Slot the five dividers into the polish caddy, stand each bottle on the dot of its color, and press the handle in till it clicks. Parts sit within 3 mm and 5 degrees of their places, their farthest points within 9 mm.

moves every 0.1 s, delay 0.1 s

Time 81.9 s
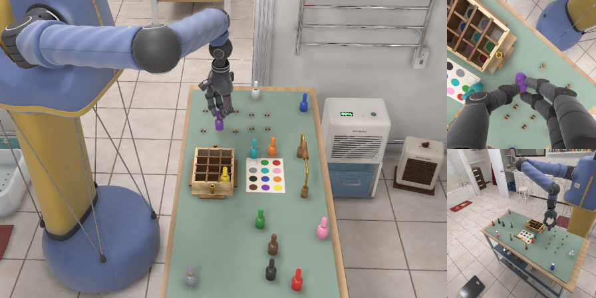C541 R497792632497600502448497585003t500486675i515515678m485508676e457670539

R496493447500500501500e465499461
R495494447e464499463
R495494448e464500465
R495494448500500501500e464501468
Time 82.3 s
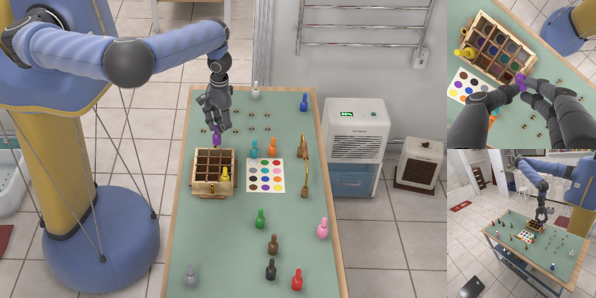C541 R496790610497600503448496585003t500486675i515515678m485508676e441669523

R495496447e464503470
R495497447499500501500e465504472
R496500449e467507474
R496503455e472507479
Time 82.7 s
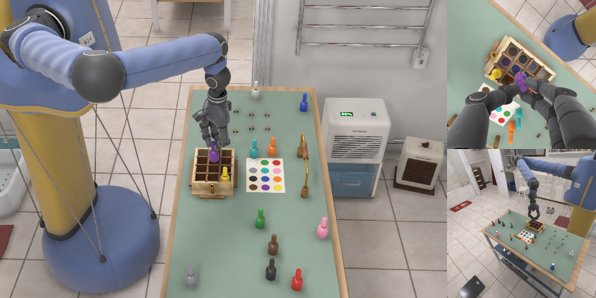C541 R494789587495600503448495585003t500486675i515515678m485508676e426670511

R497508469i500491497e482508486
R498509483e492507493
hold
R500501500
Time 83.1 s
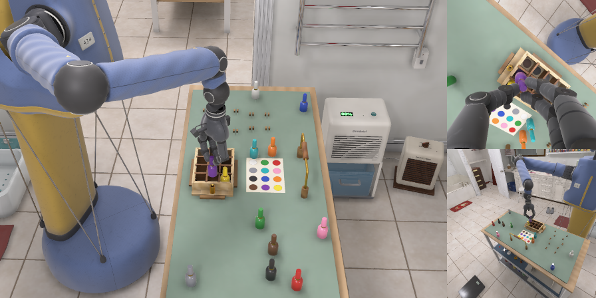C541 R493793578495600503448495585003t500486675i515515678m485508676e421672507

R499499502
hold
hold
hold
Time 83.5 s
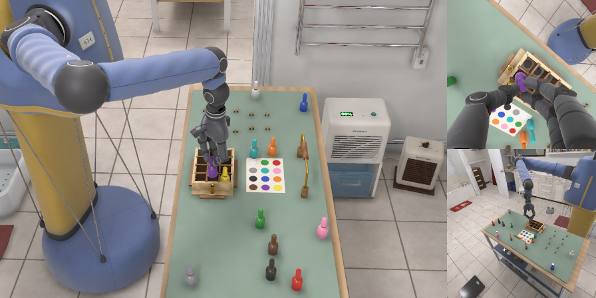C541 R493793578495600503448495585003t500486675i515515678m485508676e421672507

R500502500502500501500
R500506500503500502500
R500511500
R500514501
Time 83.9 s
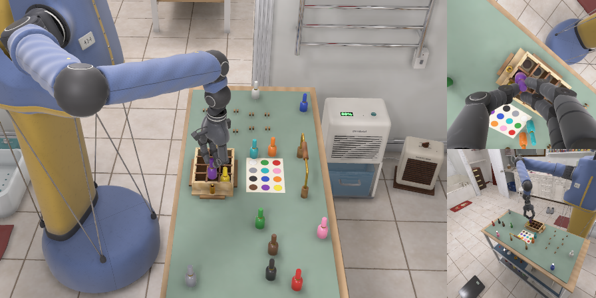C541 R493796578493600505448492585003t500486675i515515678m485508676e421675506

R500515501
R499514501
R499511501
R499508501
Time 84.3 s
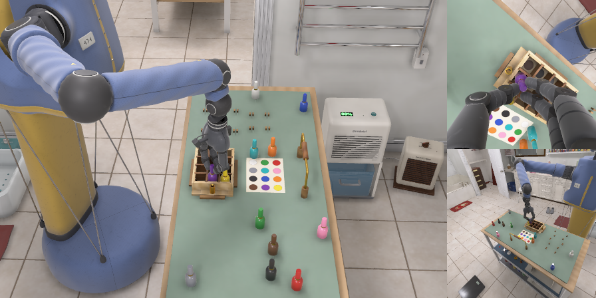C541 R493802577493600505448492585003t500486675i515515678m485508676e423678506

R499504502
hold
hold
Rt500504499i500490496
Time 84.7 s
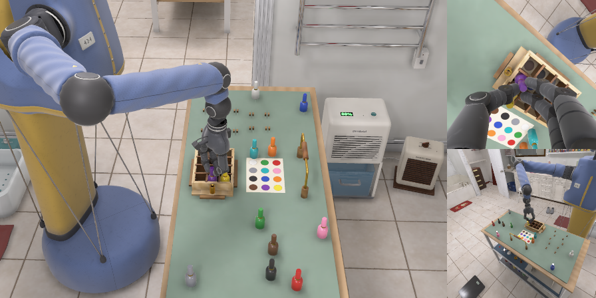C541 R493804578493600505448492585003t500486675i515515678m485508676e423679506

R500499501t500503499i500492497
Rt500501500i500497499
Rt500499500i500501500m500501500
Rt500498500i500502500m500503500
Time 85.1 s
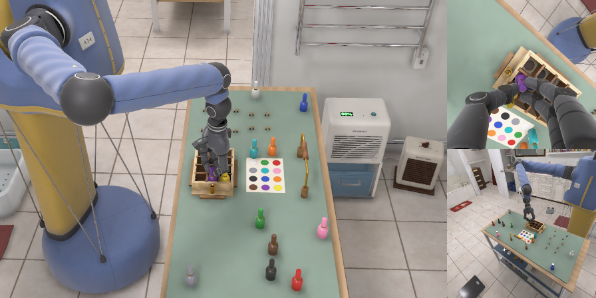C541 R493804578493600505448492585004t500485676i515516678m485508676e423680506

R499498501t500497500i500503500m500504500
R499492501t500496500i500504500m500505500
R500485500t500492500i500507500m500510501e496492500
R505478493i500505500m500510502e494488500
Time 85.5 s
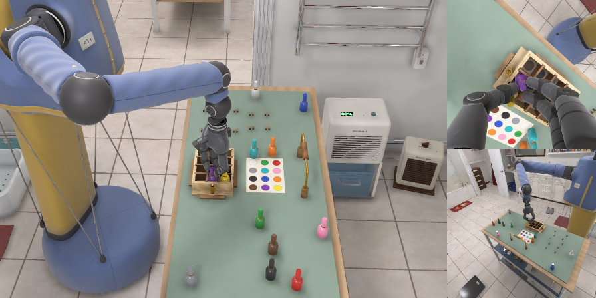C541 R493801577493600505448492585015t500480676i515521678m485515676e422678506

R511475484t500495501m500508502e492488499
R519477472499500499500e492491498
R524484463m500503501e494495498
R528489458499500499500e497498499
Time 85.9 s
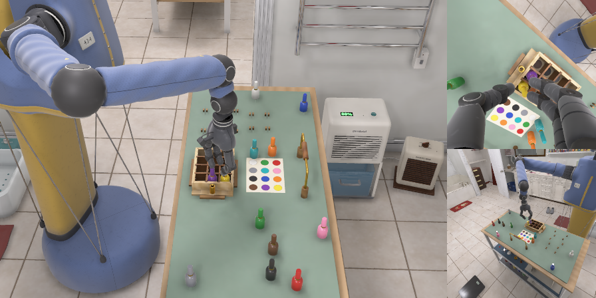C541 R500792566494600505448493585025t500475677i515524678m485522678e419673506

R529493457498500499500
R528496457498500498500
R527498458498500498500
R527498458498500498500e507502503
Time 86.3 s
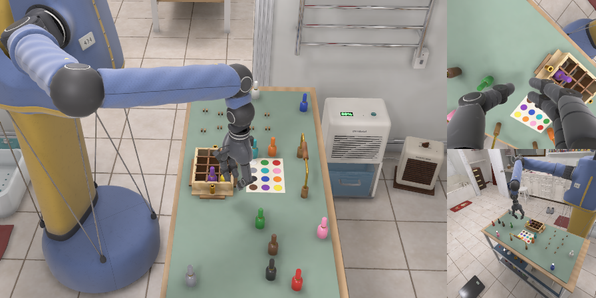C541 R513791548496600504448494585026t500475677i515524678m485523678e419674506

R528499458497500498500e511501506
R529499458e511502506
R528501458498500498500e514505507
R528502457498500498500
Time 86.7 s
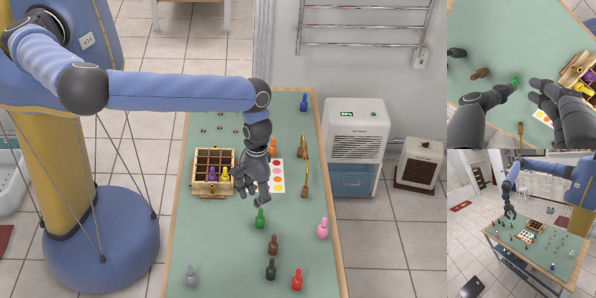C541 R523791532497600503448496585026t500475677i515524678m485523678e422673507

R527504457
R526506461498500498500
R523509466
R516511477
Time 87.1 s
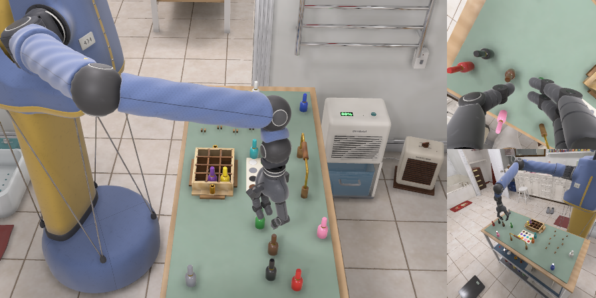C541 R535794514499600502448498585026t500475677i515524678m485523678e429676511

R508510488498500499500
R502506497
hold
hold
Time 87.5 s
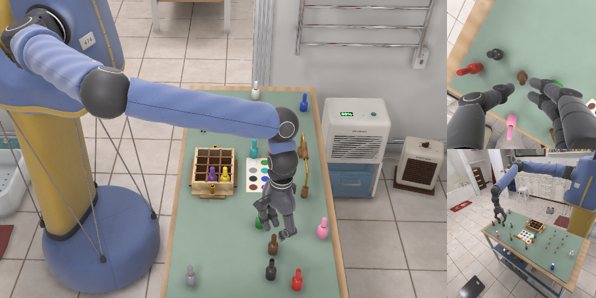C541 R538798509499600501448499585026t500475677i515524678m485523678e433679513

hold
hold
hold
R500502501t500505500i500494500m500495500
R500506502
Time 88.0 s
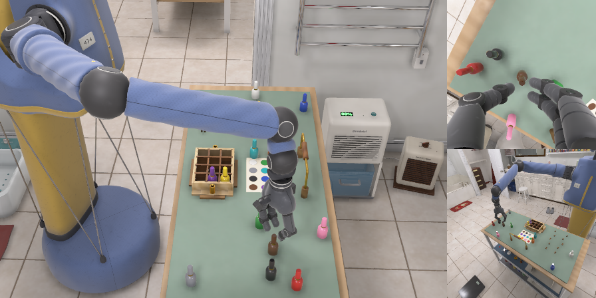C541 R538798509500600500448500585024t500476677i515523678m485523678e433680512

R500512502t500505500i500494500m500495500
R500516502t500505500i500494500m500495500
R500515502t500505500i500494500m500495500e506510502
R499509502t500505500m500495500
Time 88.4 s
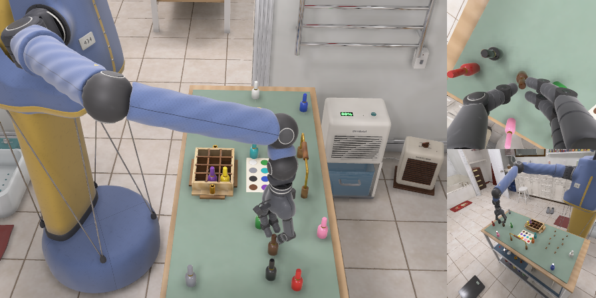C541 R539804509500600500448500585010t500483677i515515679m485516678e434683513

R499503502t500503499i500498499m500498499
Rt500505497i500495497m500497498
Rt500508496i500493496m500496497
Rt500506498i500494498m500497499
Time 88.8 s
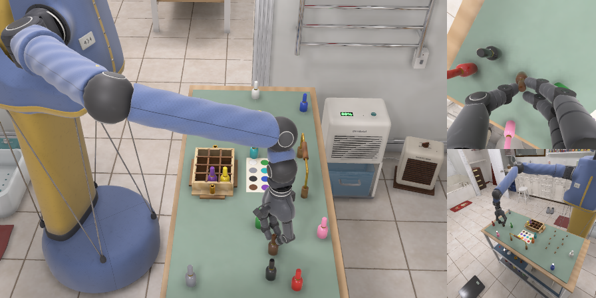C541 R539806509500600500448500585006t500485676i515515678m485513677e434683513

R499497502t500505498i500493498
R498491502
R497484504t500505498i500492497m500499500
R490474512
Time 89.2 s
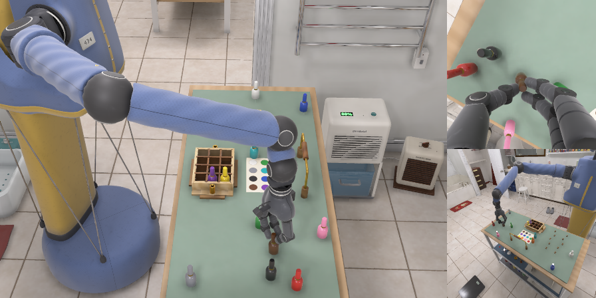C541 R538803510500600500448500585004t500486676i515515678m485510676e433682512

R482468523
R474468532
R471472537501500501500t500506498i500491497m500499500e482485493
R468477540e484487494
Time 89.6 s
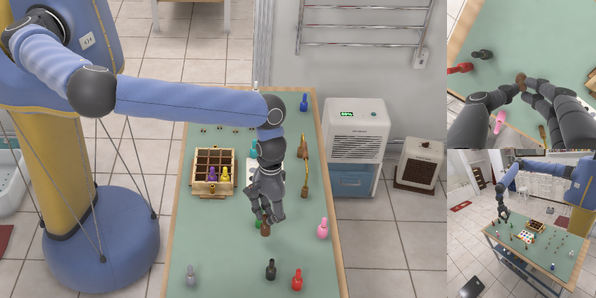C541 R530792519500600500448500585004t500486676i515515678m485510676e427676509

R468480542501500502500e484490494
R467482543t500506498i500490497e485492494
R467483542502500502500e486494494
R466484542e487494495
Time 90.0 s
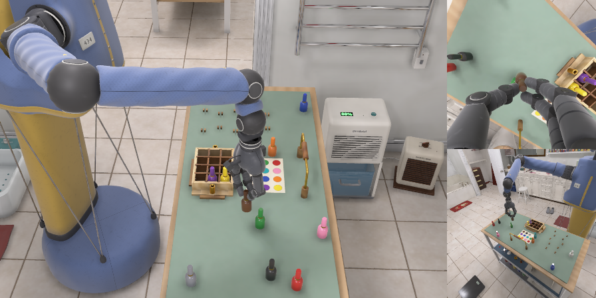C541 R517785536499600500448499585003t500486676i515515678m485509676e418670506

R466485543e489485500
R466485544501500502500t500507497i500490496m500499499e491478504
R466486544e492483503
R466490544501500502500e493493499
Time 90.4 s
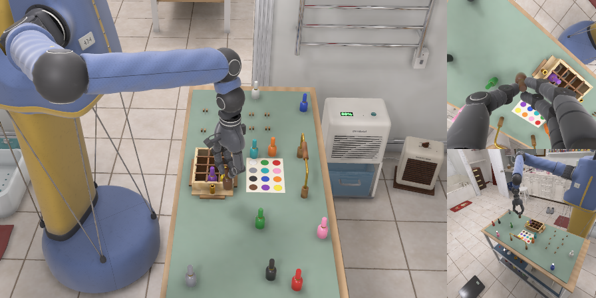C541 R503779553498600501448498585003t500486676i515515679m485508676e412663505

R465495543502500502500e495499498
R466503542e499503498
R469513540e504507499
R475525533501500502500e509515498
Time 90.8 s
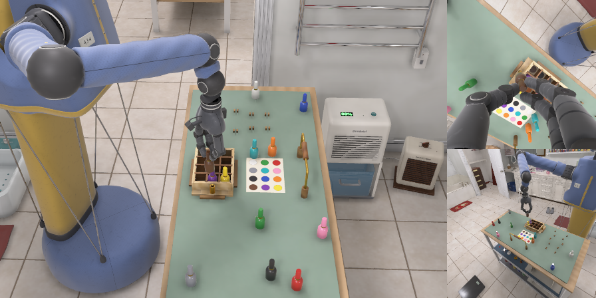C541 R489779570497600502448497585003t500486676i515515679m485508675e410661505

R483533523e512518499
R491530513
R496520506
R498509502501500500500
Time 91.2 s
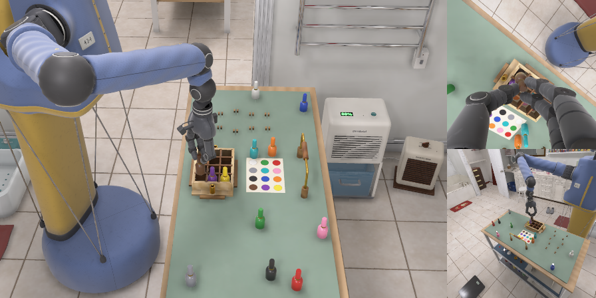C541 R483791578495600502448496585003t500486676i515515679m485508675e415666506

hold
hold
hold
R500502501
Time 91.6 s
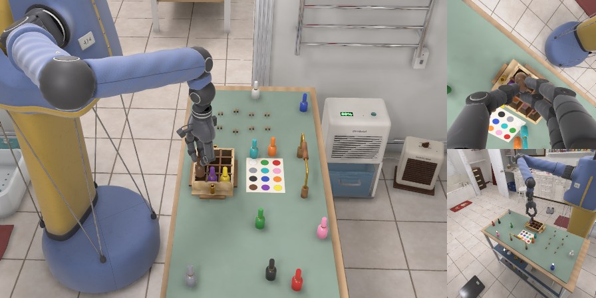C541 R483792578495600503448495585003t500486676i515515679m485508675e415668505

R500507501501500501500
R500512501
R500514501
R499515501
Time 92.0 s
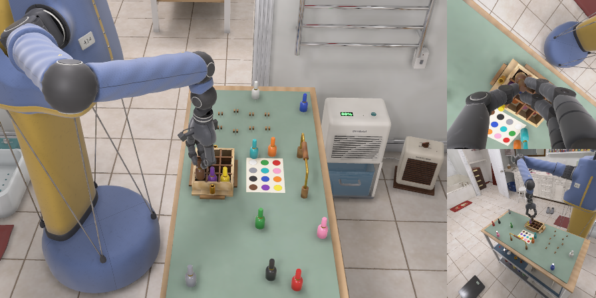C541 R483797578494600504448493585003t500486676i515515679m485508675e416670505

R499514501
R500511502t500506498i500489496
R500508502
R500504501e500502499
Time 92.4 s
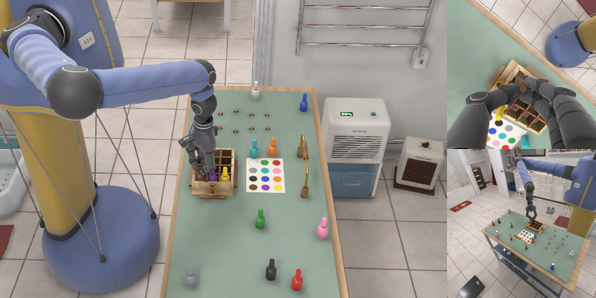C541 R483803578494600504448493585003t500486676i515515679m485508675e418675504

hold
hold
hold
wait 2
R499499502t500503499i500494498
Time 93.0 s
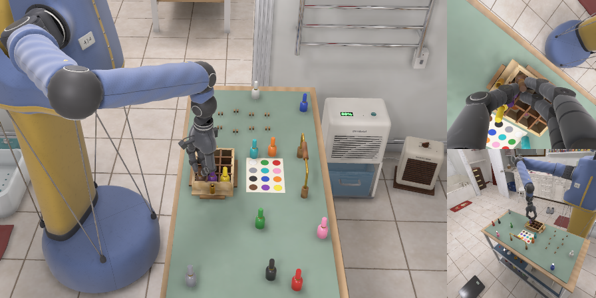C541 R483803578494600504448493585003t500486676i515515679m485508675e418674505

Rt500501500i500499500
Rt500499500i500502500m500502500
R499497501t500497500i500503500m500503500
R499492501t500496499i500503499m500505500
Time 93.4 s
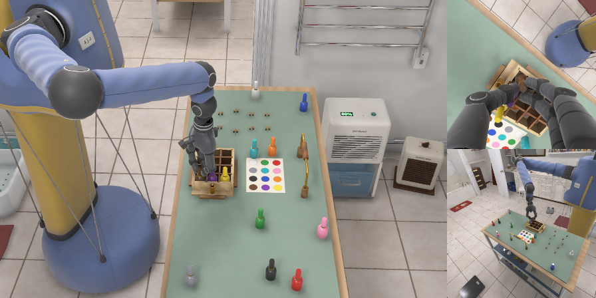C541 R483803578494600504448494585007t500484677i515517679m485509675e418674505

R501484502t500492500i500507499m500510501
R507475506t500492500m500511502
R516470512m500509502
R529474521499500499500m500506502e522484519
